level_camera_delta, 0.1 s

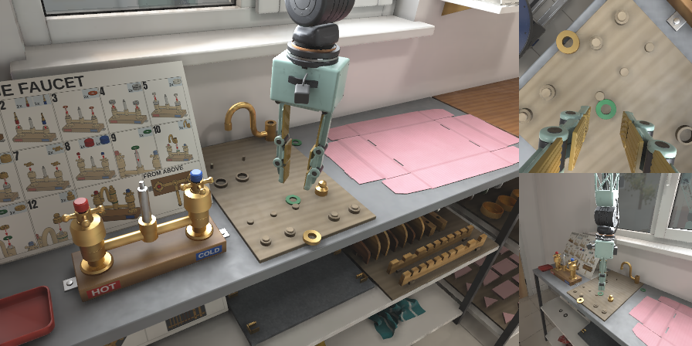R 100 444 660, -1 100 -1, -92 0 40, 43. Camera 1303, 3 56 83, 100 -5 0

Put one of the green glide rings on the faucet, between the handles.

R500505500501500499500
